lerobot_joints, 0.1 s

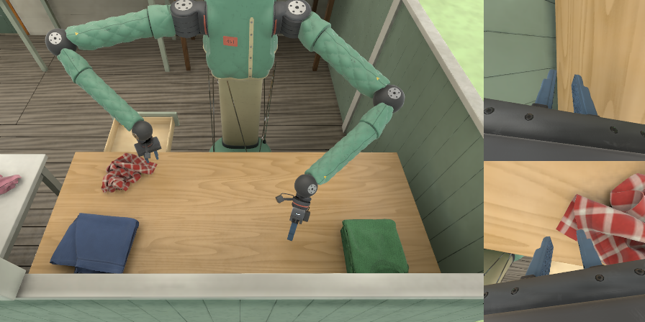R joints 85 78 -120 126 64 -63 27, 505 -437 878, 1 -2 -100, 47 -88 3, 37. L joints 73 46 -93 95 38 -38 -36, 939 198 968, 70 -25 -67, -63 22 -74, 24. Torso joints 814. Base. Camera 1388 1 2116, -57 0 -82, 0 100 1
{"right_j1.pos": 84.7, "right_j2.pos": 78.1, "right_j3.pos": -120.2, "right_j4.pos": 126.2, "right_j5.pos": 64.2, "right_j6.pos": -63.4, "right_j7.pos": 27.2, "right_grip.pos": 33, "left_j1.pos": 73.1, "left_j2.pos": 45.9, "left_j3.pos": -93.4, "left_j4.pos": 95.1, "left_j5.pos": 37.8, "left_j6.pos": -38.5, "left_j7.pos": -35.8, "left_grip.pos": 22, "t1.pos": 814.2, "forward.pos": 0.0, "left.pos": 0.0, "turn_left.pos": 0.0}

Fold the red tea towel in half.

{"right_j1.pos": 84.6, "right_j2.pos": 76.6, "right_j3.pos": -122.9, "right_j4.pos": 124.9, "right_j5.pos": 62.7, "right_j6.pos": -60.9, "right_j7.pos": 28.3, "right_grip.pos": 31, "left_j1.pos": 73.1, "left_j2.pos": 45.9, "left_j3.pos": -93.4, "left_j4.pos": 95.1, "left_j5.pos": 37.8, "left_j6.pos": -38.5, "left_j7.pos": -35.8, "left_grip.pos": 22, "t1.pos": 814.4, "forward.pos": 0.0, "left.pos": 0.0, "turn_left.pos": 0.0}
